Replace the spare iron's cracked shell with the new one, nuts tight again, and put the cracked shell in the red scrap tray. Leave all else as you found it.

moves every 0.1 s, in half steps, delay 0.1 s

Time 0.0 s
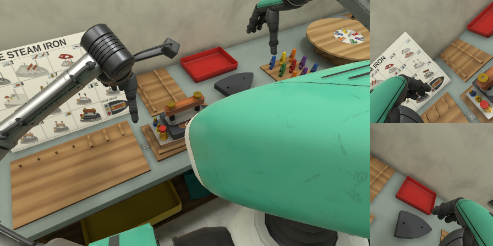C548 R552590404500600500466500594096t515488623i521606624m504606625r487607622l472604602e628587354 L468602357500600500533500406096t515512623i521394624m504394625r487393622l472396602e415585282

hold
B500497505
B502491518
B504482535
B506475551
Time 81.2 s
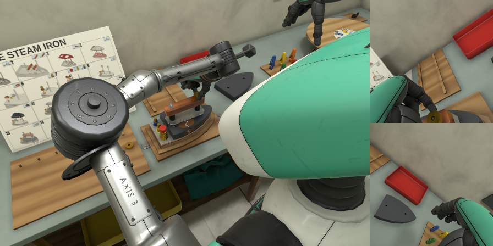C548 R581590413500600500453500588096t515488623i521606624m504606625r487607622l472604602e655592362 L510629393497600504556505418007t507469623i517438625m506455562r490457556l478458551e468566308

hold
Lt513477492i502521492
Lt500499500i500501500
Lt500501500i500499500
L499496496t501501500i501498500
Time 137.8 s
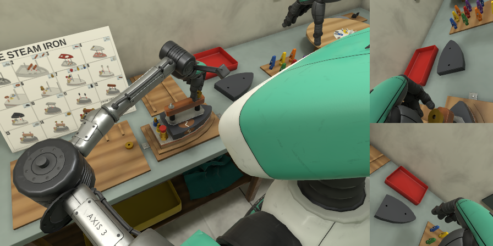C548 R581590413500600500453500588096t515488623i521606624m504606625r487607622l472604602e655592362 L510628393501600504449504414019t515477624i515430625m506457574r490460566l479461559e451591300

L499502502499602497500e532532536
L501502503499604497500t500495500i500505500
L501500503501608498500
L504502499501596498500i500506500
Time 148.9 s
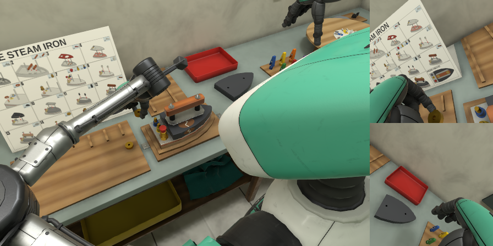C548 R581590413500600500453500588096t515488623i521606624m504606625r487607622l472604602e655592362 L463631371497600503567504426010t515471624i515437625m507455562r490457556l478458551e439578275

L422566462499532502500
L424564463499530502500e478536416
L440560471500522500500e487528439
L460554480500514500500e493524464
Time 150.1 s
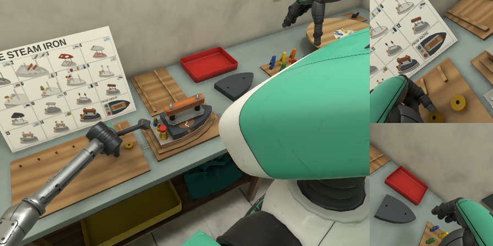C548 R581590413500600500453500588096t515488623i521606624m504606625r487607622l472604602e655592362 L445660363497600504547504412010t515471624i515437625m507455562r490457556l478458551e434592259

L500506500
hold
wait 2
L501504498
hold
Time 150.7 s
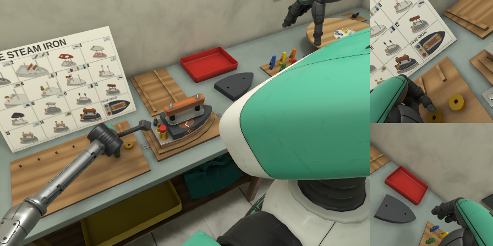C548 R581590413500600500453500588096t515488623i521606624m504606625r487607622l472604602e655592362 L445660363497600504547504412010t515471624i515437625m507455562r490457556l478458551e434593259

hold
Lt501492498i501508498
Lt500501500i500501500
Li500499500
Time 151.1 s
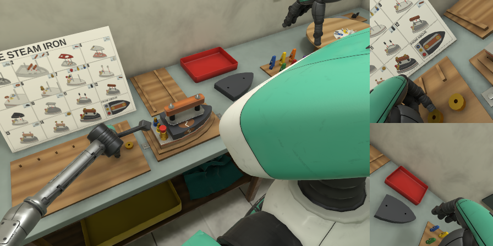C548 R581590413500600500453500588096t515488623i521606624m504606625r487607622l472604602e655592362 L446660363497600504547504412010t515470624i515436625m507455562r490457556l478458551e434593259

Lt500502500i500499500
Lt500503500i500499499
Lt500504500i500498499
Lt500509501i500494500m500501504r500502504l500501503
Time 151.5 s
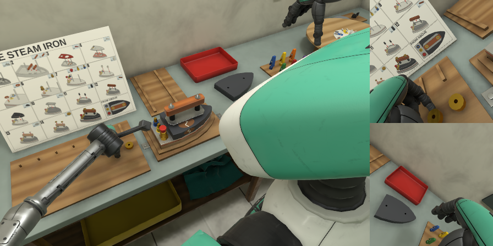C548 R581590413500600500453500588096t515488623i521606624m504606625r487607622l472604602e655592362 L445660363497600504547504412012t515471623i515433625m507455562r490457556l478458551e434593259

Lt500510501i500494500m500502507r500501503
Lt500511501i500496500m499501508r500502507l501502506
L501504498500502500500t500511501i500499500m499501507r500500504l500501503
Lt500510501i500501500m499500505r500500504l500500503
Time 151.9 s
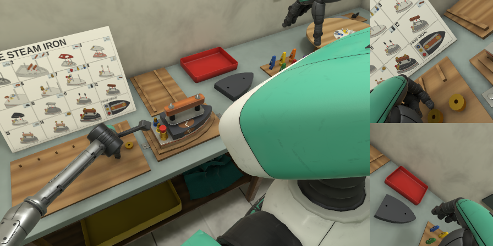C548 R581590413500600500453500588096t515488623i521606624m504606625r487607622l472604602e655592362 L445660363497600504546505412019t515476623i515428625m506457572r490459562l478460556e434593259

L501504498m500500502r500500502l500500502
Lm500500502r500500502
Lt499509501
Lt499508502r500500502l501500501
L501496498t499508502r500501501
L501484496r500501501
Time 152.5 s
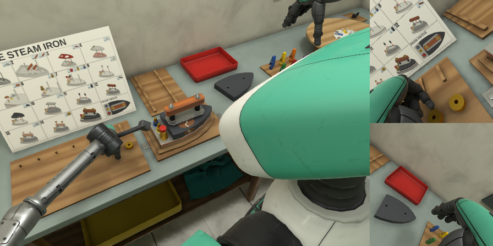C548 R581590413500600500453500588096t515488623i521606624m504606625r487607622l472604602e655592362 L445660363497600504546504411023t515481625i515428625m506457574r490459565l479460559e434593259

L501464498r500501501l500501501
L500444500t500496499e502474494
L500442500t501493499
L500454500
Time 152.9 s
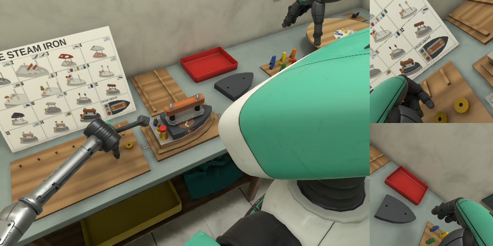C548 R581590413500600500453500588096t515488623i521606624m504606625r487607622l472604602e655591362 L445652362497600504546505412025t515483625i515428625m506457574r490460566l478461559e434589257

L500472500
L500486500
Lt500499500
hold
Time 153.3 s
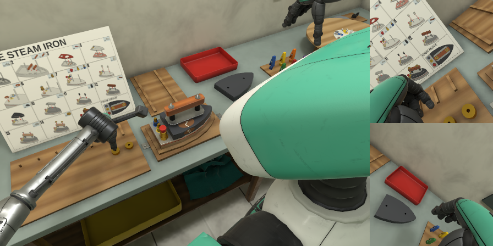C548 R581590413500600500453500588096t515488623i521606624m504606625r487607622l472604602e655591362 L445647362497600504546504411020t515478625i515428625m506457574r490460566l478461559e434588257

hold
Lt500501500i500499501
Lt499508501i499490502
Lt499520501i499478501
Lt500529499i500472498
Lt501526497i501477496
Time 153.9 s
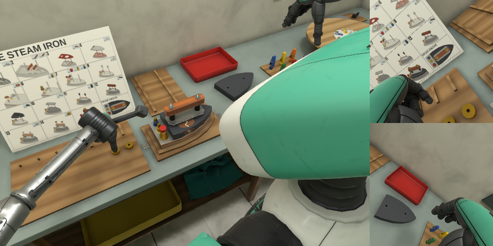C548 R581590413500600500453500588096t515488623i521606624m504606625r487607622l472604602e655591362 L445647362497600504546504411049t514496626i514407627m506457574r490460566l478461559e434588257

Li501487497
hold
hold
hold
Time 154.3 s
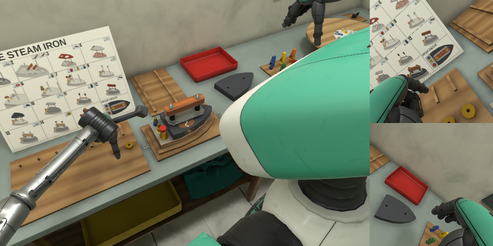C548 R581590413500600500453500588096t515488623i521606624m504606625r487607622l472604602e655591362 L445647362497600504546504411071t515512623i515394624m506457574r490460566l478461559e434588257

L500474500
L502448501t500498501i500503501
L506434502500504500500t499500500i500501500
L513438505500508500500t500498501i500503501
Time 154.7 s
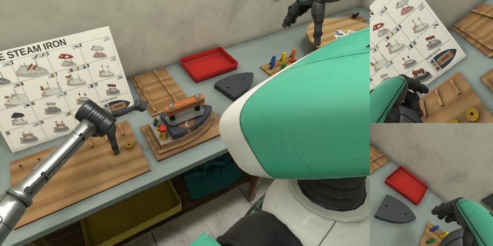C548 R581590413500600500453500588096t515488623i521606624m504606625r487607622l472604602e655591362 L446639363497600504545505411069t515511623i515396624m506457574r490460566l478461559e434585256

L516454508500510500500e503478503
L521468512500512500500t500495501i500504501
L525480513498516499500t500496501i500503501
L530482512498520499500t500496501i500505501
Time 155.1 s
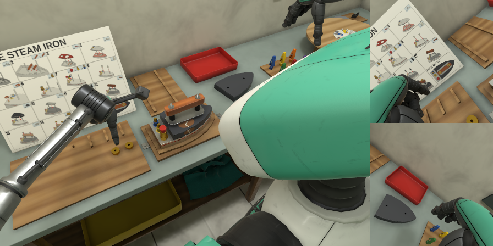C548 R581590413500600500453500588096t515488623i521606624m504606625r487607622l472604602e655592362 L450631365498600504537504407064t515507624i515399625m506457574r490460566l478461559e435582258

L531484513498520499500
L533486514498520499500t500493501i500508501m500500498r500500498l501500499
L533486516500520500500t500496500i500503500m500499500r499500500l501500500
L531486515500520500500i500503499r500500501
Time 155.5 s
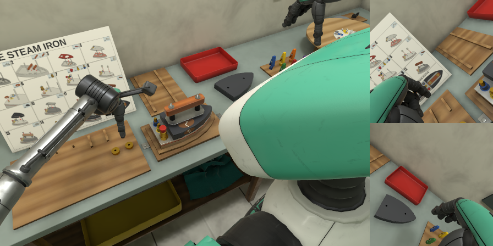C548 R581590413500600500453500588096t515488623i521606624m504606625r487607622l472604602e655592362 L458628368498600503522504402055t515501625i515406626m506456573r490460566l479461559e435581261

L531486515498522499500t500499499i500501499m500500501r500500501l500500501
L533486514498522499500t500498499i500503499
L533484514500520500500t500497499i500504497
L533486514500520500500t500496499i500506493e506488519
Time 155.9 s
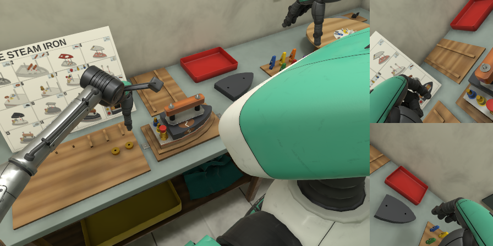C548 R581590413500600500453500588096t515488623i521606624m504606625r487607622l472604602e655592362 L464625371498600502507503400050t515499624i515411624m506457574r490460566l479461560e436580265

L531486515498520499500t500494496
L533484516498520499500t500494493i500504492
L531486515500520500500t500495493i500503494
L531486515500520500500t499496493i500505492
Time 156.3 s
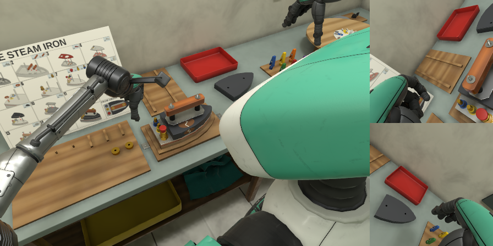C548 R581590413500600500453500588096t515488623i521606624m504606625r487607622l472604602e655592362 L470623374499600502494502400040t516492618i515417615m506457574r490460566l479461560e437579270

L530488512500520500500t500494491
L531490513498518499500t500497498i500502500
L533490514498520499500t500494499i500505500m500500498r500500498l500499498
L533492516500520500500t501497495i501505497m500500501r500500499l500500499
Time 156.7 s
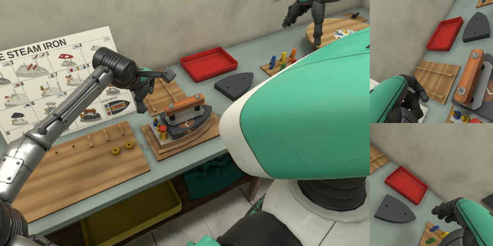C548 R581590413500600500453500588096t515488623i521606624m504606625r487607622l472604602e655592362 L477620377499600501480500402033t515487613i515421612m506457574r490460566l479461559e439579275

L535492516500522500500t501497494i501503496m500500501l501500500
L537494517500522500500t501497495i501501498m500500501r500500501l500500501
L537498515498522499500t500497498i500504499
L533500514498520499500t500495499i500505500
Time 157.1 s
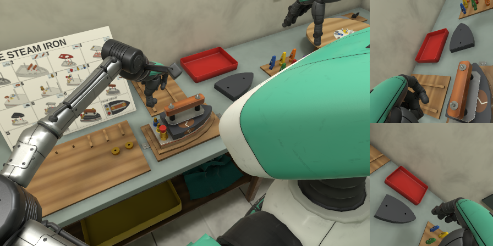C548 R581590413500600500453500588096t515488623i521606624m504606625r487607622l472604602e655592362 L485619380499600500463500407025t516481607i516427608m506457574r490460566l478461560e441580281

L529502514500516500500t500495500i500505500e510502525
L524508510500514500500i501504500e509498518
L516520508500510500500
L511532504500506500500i500501500
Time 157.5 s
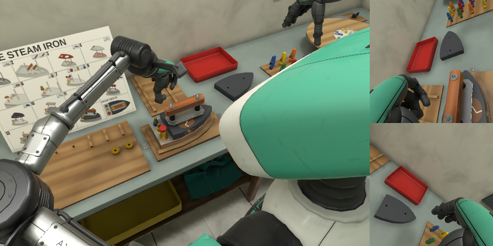C548 R581590413500600500453500588096t515488623i521606624m504606625r487607622l472604602e655592362 L489622382499600500455499411018t516477607i517431608m506457574r490460566l478461560e443580285

L506524502i500501500
Lt500498499i500503499m500500499r500500499l501500499
Lt501499500i499500500m500499500r500499500l501500500
Lt501498500i500499500m500500501r500500501
L500500500m500500501r500500501
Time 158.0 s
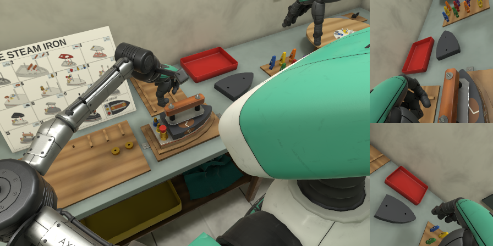C548 R581590413500600500453500588096t515488623i521606624m504606625r487607622l472604602e655592362 L490624383499600500455499411016t517475607i517431608m506456575r490460566l479461559e442582285

hold
L497508501
L497522501499500497500
L495534502
L497538501
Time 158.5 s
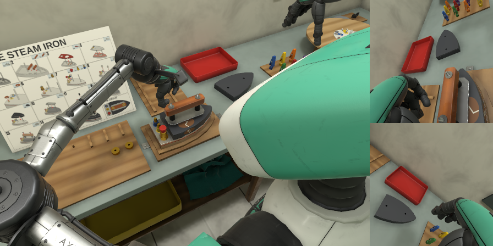C548 R581590413500600500453500588096t515488623i521606624m504606625r487607622l472604602e655592362 L489629383500600499455499411015t517474607i517431608m506457575r490460567l479461560e442584286

L500534500
L501526498
L500514500
hold
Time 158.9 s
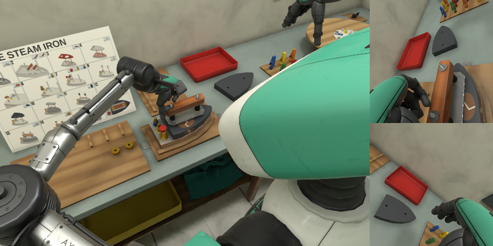C548 R581590413500600500453500588096t515488623i521606624m504606625r487607622l472604602e655592362 L489634383500600499454499411015t517474607i517431608m506457575r490460567l479461560e442586286

hold
Lt500497500i500502501
Lt500495500i500504501
Li500505501
Li500505500
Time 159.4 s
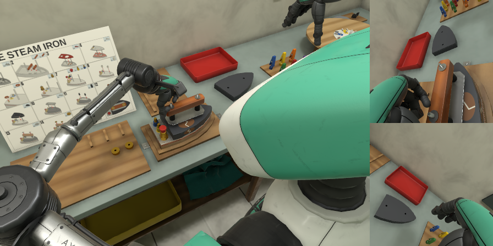C548 R581590413500600500453500588096t515488623i521606624m504606625r487607622l472604602e655592362 L489634383500600500455500411010t517470607i517435608m506457575r490460567l479461560e442586286

Li500505500
Lt500499500i500505500
Lt500498500i500505500
Lt500497500i500505500
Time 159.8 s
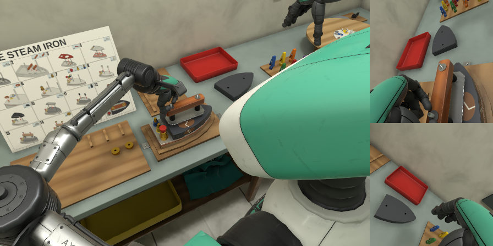C548 R581590413500600500453500588096t515488623i521606624m504606625r487607622l472604602e655592362 L489634383500600500455500411006t517469607i518439608m506457575r490460567l479461560e442586286

Lt500497500i500505500
Lt500501499i500501500
Lt501498498i501503498m500500498r500500498l500500499
Lt501497498m500500497r500500497l500500497
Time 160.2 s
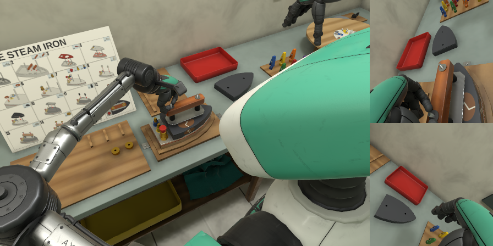C548 R581590413500600500453500588096t515488623i521606624m504606625r487607622l472604602e655592362 L489634383500600500455500411004t517468606i518441608m506457574r490460566l479461559e442586286

Lt501496498i501504498m500500497
Lm500500497r500500497
Lm500500497r500500497l501500498
Lm500500497l501499498
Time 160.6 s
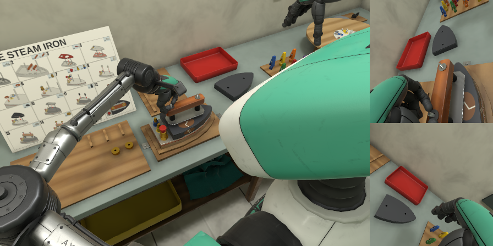C548 R581590413500600500453500588096t515488623i521606624m504606625r487607622l472604602e655592362 L489634383500600500455500411004t518467606i519441608m506457570r490460562l479461556e442586286

Lm500500497r500500497l500499498
L501498498m500500497r500500497l500500498
L501482498
L501464498m500499498r500499498l500499498
